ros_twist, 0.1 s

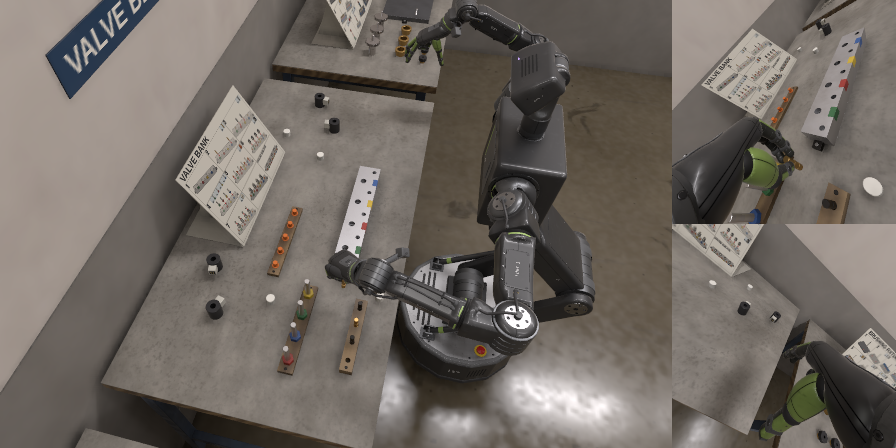R 333 -471 219, -1 -1 -100, 100 0 -1, 96, tips 15 -12 123, 23 106 124, 6 106 125, -10 40 66, -21 39 60. L 418 394 124, 9 -5 -99, -77 63 -10, 3, tips 15 -38 124, 24 -57 125, 6 -56 125, -10 -42 56, -22 -41 51. Base. Camera 281 1034 1212, 15 -59 -80, -97 -24 -1

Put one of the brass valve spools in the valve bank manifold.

right_twist: {linear: {x: 0.000, y: 0.000, z: 0.000}, angular: {x: 0.00, y: 0.00, z: 0.00}}
right_gripper: {position: 0.096}
right_thumb: {thumb_x: 0.000, thumb_y: 0.000, thumb_z: 0.000}
right_index: {index_x: 0.000, index_y: 0.000, index_z: 0.000}
right_middle: {middle_x: 0.000, middle_y: 0.000, middle_z: 0.000}
right_ring: {ring_x: 0.000, ring_y: 0.000, ring_z: 0.000}
right_little: {little_x: 0.000, little_y: 0.000, little_z: 0.000}
left_twist: {linear: {x: 0.074, y: -0.247, z: 0.006}, angular: {x: -0.08, y: -0.10, z: 0.00}}
left_gripper: {position: 0.000}
left_thumb: {thumb_x: 0.000, thumb_y: 0.000, thumb_z: 0.000}
left_index: {index_x: 0.000, index_y: 0.000, index_z: 0.000}
left_middle: {middle_x: 0.000, middle_y: 0.000, middle_z: 0.000}
left_ring: {ring_x: 0.000, ring_y: 0.000, ring_z: 0.000}
left_little: {little_x: 0.000, little_y: 0.000, little_z: 0.000}
cmd_vel: {linear: {x: 0.000, y: 0.000}, angular: {z: 0.00}}
